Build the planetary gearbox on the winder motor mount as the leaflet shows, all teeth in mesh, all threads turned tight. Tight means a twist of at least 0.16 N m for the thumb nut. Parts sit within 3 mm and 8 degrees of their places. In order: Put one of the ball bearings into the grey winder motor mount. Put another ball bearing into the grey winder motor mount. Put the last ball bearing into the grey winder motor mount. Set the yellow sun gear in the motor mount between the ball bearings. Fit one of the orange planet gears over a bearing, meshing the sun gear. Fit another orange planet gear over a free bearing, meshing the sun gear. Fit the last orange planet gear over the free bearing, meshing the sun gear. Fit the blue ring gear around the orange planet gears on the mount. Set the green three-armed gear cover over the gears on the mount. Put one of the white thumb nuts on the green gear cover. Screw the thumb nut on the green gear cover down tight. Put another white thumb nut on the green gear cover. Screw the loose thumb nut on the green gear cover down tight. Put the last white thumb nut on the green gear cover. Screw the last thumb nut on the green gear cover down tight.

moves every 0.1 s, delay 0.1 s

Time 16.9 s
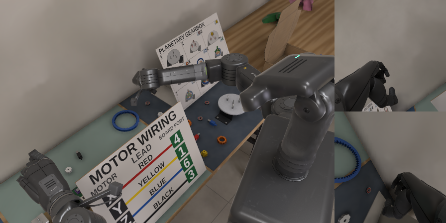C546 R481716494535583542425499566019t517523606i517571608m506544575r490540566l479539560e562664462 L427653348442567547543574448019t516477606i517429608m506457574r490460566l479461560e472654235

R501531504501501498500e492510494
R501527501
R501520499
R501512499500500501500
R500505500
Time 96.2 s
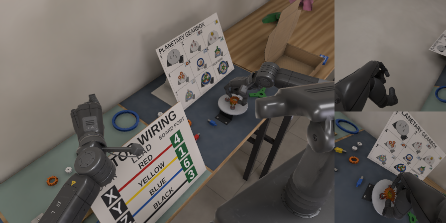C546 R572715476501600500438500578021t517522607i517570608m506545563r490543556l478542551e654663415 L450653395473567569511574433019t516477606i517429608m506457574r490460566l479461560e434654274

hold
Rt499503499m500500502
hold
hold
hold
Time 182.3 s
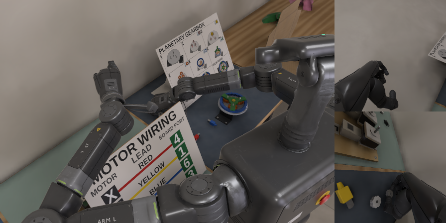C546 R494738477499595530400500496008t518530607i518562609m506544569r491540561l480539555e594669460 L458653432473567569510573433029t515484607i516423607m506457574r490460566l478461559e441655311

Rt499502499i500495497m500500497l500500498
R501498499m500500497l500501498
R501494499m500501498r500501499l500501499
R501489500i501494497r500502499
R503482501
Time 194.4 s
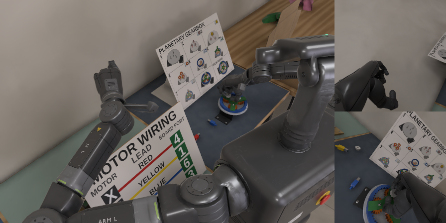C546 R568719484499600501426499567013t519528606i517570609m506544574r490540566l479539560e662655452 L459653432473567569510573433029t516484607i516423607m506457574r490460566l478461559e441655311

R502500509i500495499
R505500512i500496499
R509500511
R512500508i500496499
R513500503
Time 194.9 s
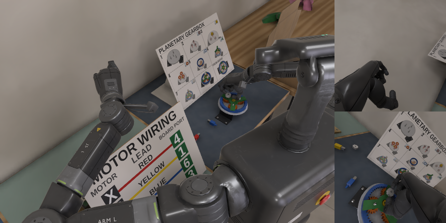C546 R569720487500600500425500567014t517527606i517568608m506544574r490540566l479539560e662654451 L458653432473567569510573433029t515484607i516423607m506457574r490460566l478461559e441655311

R512500500
R503500503i500496498
R492500508
R485500513i500497498
R484499514i500499500e484500511
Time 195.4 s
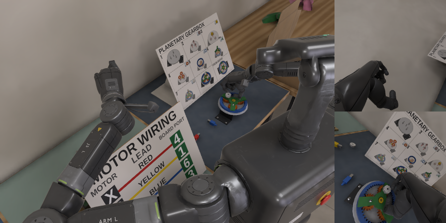C546 R571720490500600500426500567012t517527606i518565607m506543574r490540566l479539560e663654451 L459653432473567569510573433029t516484607i516423607m506457574r490460566l478461559e441655311

R490499505i500502501
R496498496
R498499489
R496499487t504500499
R491499487
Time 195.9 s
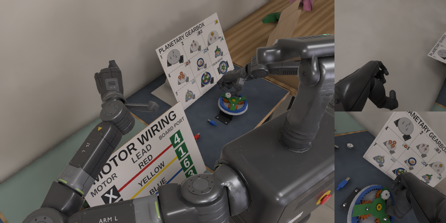C546 R568720492500600500426500567013t513527607i518567608m506544574r490540566l479539560e660654453 L459653432473567569510573433029t516484607i516423607m506457574r490460566l478461559e441655311

R487499489t506500499
R484498494t506501499
R484498498
R493499497t503503498
R506499491t500503498
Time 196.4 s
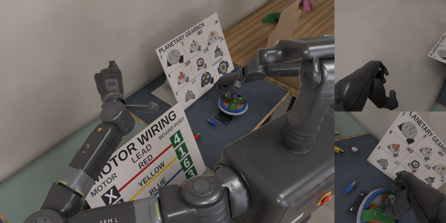C546 R563720488500600500425500567015t520525607i518567608m506544574r490540566l479539560e657655454 L459653431473567569510573433029t516484607i516423607m506457574r490460566l478461559e441655311

R516499486
R518499485t498500500
R511499493t497500501
R503499503
R502500510
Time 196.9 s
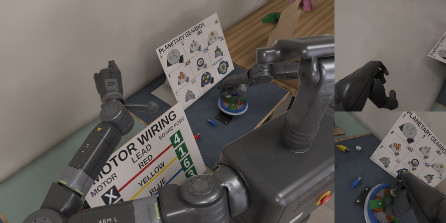C546 R568719483499600501425499567014t518527606i518570608m506544574r490540566l479539560e662654451 L459653432473567569510573433029t515484607i516423607m506457574r490460566l478461559e441655311

R505500513t499499500i499497499
R509500511i499497499
R512500508
R513500503
R512500500i500496499
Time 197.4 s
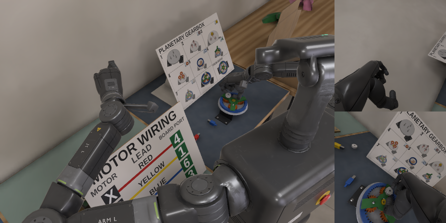C546 R570719488500600501426499567014t517527606i517568608m506544574r490540566l479539560e663654451 L458653432473567569510573433029t515484607i516423607m506457574r490460566l478461559e441655311

R503500503
R493500508
R485500513
R484499514i500499500e484500511
R490499506i500501500
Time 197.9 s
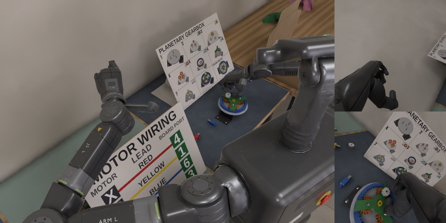C546 R569720492500600500426500567013t517526606i518565607m506543574r490540566l479539560e662654452 L459653432473567569510573433029t516484607i516423607m506457574r490460566l478461559e441655311

R496499496t501501500i500502501
R498499489
R496499486
R491499487t505501500
R487499489
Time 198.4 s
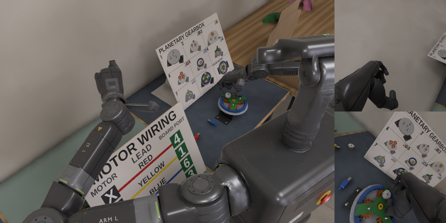C546 R568720490500600500426500567014t514526607i518567608m506544574r490540566l479539560e660654453 L459653432473567569510573433029t515484607i516423607m506457574r490460566l478461559e441655311

R485499495t506502499
R485498499t505503498
R494499497
R506499491t500504498
R516499486
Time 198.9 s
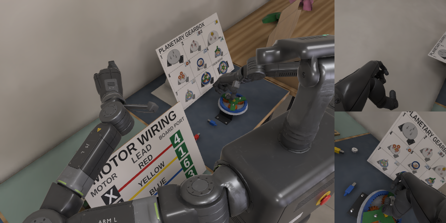C546 R563720487500600500426500567013t520527606i518567608m506544574r490540566l479539560e657655455 L458653432473567569510573433029t515484607i516423607m506457574r490460566l478461559e441655311

R518499486t498500500
R511499494t498499501
R503500503t498499501i500499499
R502501509
R504500512i500497499
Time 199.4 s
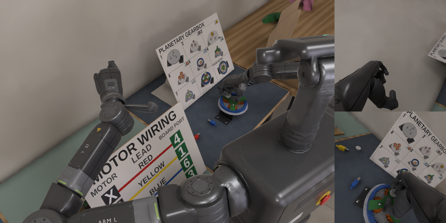C546 R568720484500600500425499567014t518527607i518569608m506544574r490540566l479539560e662654452 L458653431473567569510573433029t516484607i516423607m506457574r490460566l478461559e441655311

R503499510i499497499
R500500507
R498500503
hold
hold
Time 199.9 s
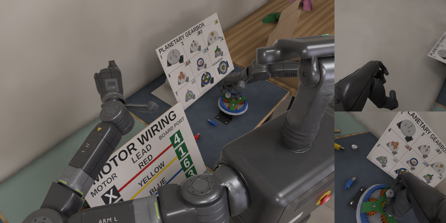C546 R568720488500600500426500567013t518527607i517566607m506544574r490540566l479539560e661655452 L459653432473567569510573433029t516484607i516423607m506457574r490460566l478461559e441655311

Ri500501500
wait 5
R502499498
R505499497
R508499499
R510500502
R512500501i500498500
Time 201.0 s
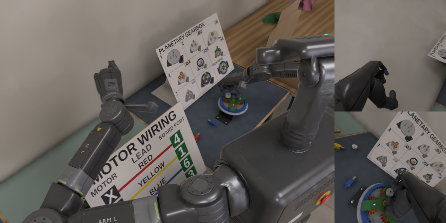C546 R569720487500600500426499567014t518527607i517569608m506544574r490540566l479539560e662654452 L459653432473567569510573433029t515484607i516423607m506457574r490460566l478461559e441655311

R511500500
R502500503i500497500
R492500509
R484499513i500496499
R484499514i500499500e484500511
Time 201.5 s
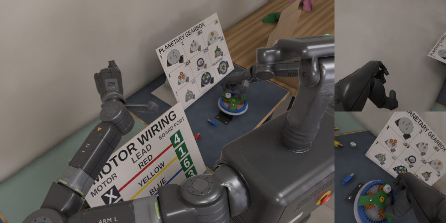C546 R571720490500600500426500567013t518527607i517567608m506544574r490540566l479539560e663654451 L459653432473567569510573433029t516484607i516423607m506457574r490460566l478461559e441655311

R490499505i500501500
R496498496
R497498489
R495498486t503501499
R491498487
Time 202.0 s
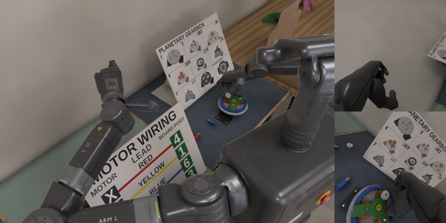C546 R568720492500600500426500567013t514527607i517567608m506544574r490540566l479539560e660654453 L459653432473567569510573433029t515484607i516423607m506457574r490460566l478461559e441655311

R487498489t506501499
R484498494t506502498
R484498498
R494498497t503504497
R507499492
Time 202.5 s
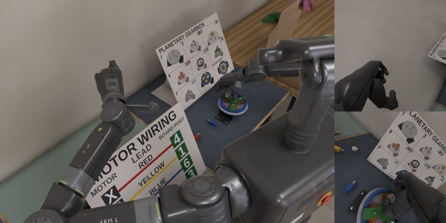C546 R564720488500600500425500567015t520525607i517567608m506544574r490540566l479539560e657655455 L459653431473567569510573433029t516484607i516423607m506457574r490460566l478461559e441655311

R516499486t499503499
R517499485t498500501
R510498493t497499501
R503499503
R502500510i500496498
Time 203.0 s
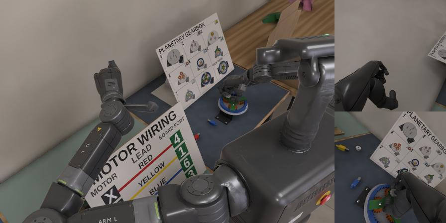C546 R568720483499600501425499567014t519528606i517571609m506544574r490540566l479539560e662654452 L459653432473567569510573433029t516484607i516423607m506457574r490460566l478461559e441655311

R505500512
R509500511i500497499
R512500508i500497499
R513499503i500496499
R512500500
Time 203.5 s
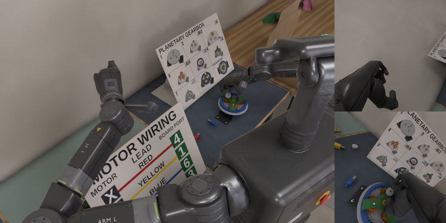C546 R570720488500600500426500567014t517527606i517569608m506544574r490540566l479539560e663654451 L458653432473567569510573433029t515484607i516423607m506457574r490460566l478461559e441655311

R503500503
R492500508
R484500513i500496499
R484499514i500499500
R490499506i500502500
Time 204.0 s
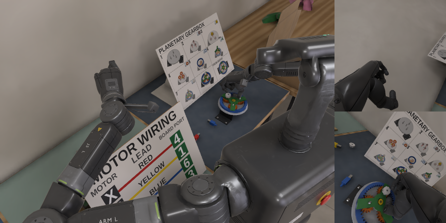C546 R570720491500600500426500567012t517527606i518565607m506543574r490540566l479539560e662654452 L459653432473567569510573433029t516484607i516423607m506457574r490460566l478461559e441655311

R496498496
R497499489i500502501e501497500
R495499486t503501500
R491498487t505500500
R487498489
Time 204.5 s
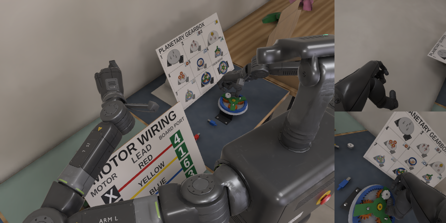C546 R568720491500600501426500567013t513527606i518567608m506544574r490540566l479539560e660654453 L459653432473567569510573433029t516484607i516423607m506457574r490460566l478461559e441655311

R484499494t507501499
R484499498
R494500497t503504498
R506500491
R516500486t499503499
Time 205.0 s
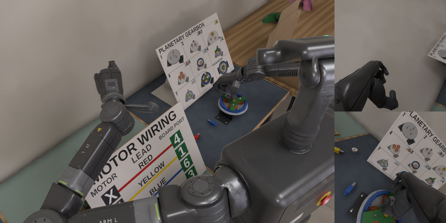C546 R563720488500600500425500567014t521526606i518567608m506544574r490540566l479539560e657655455 L458653431473567569510573433029t516484607i516423607m506457574r490460566l478461559e441655311

R517499485t498500500
R511498494t497499501
R503498503
R502500510i500497498
R505499513i499497498
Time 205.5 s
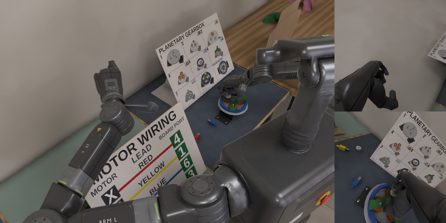C546 R568720484500600500425499567014t518527607i518569609m506544574r490540566l479539560e662654452 L459653432473567569510573433029t515484607i516423607m506457574r490460566l478461559e441655311

R509499511
R512499508
R513499503i500497499
R512500501
R503500504i500496499
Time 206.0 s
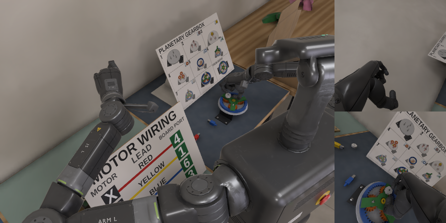C546 R571720488500600500426499567014t518527607i517569608m506544574r490540566l479539560e664654451 L459653432473567569510573433029t515484607i516423607m506457574r490460566l478461559e441655311

R492500508i500495499
R484499513i500496499
R484499514i500499500
R490499506i500502501
R496499496
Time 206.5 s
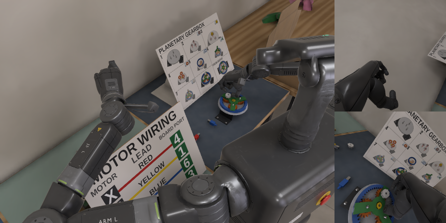C546 R568720492500600500426500567014t517525607i518565607m506543574r490540566l479539560e660655453 L459653432473567569510573433029t515484607i516423607m506457574r490460566l478461559e441655311

R497499489t502501498
R495499486
R491498487t505500499
R487498489e492498505
R484498494t506502499
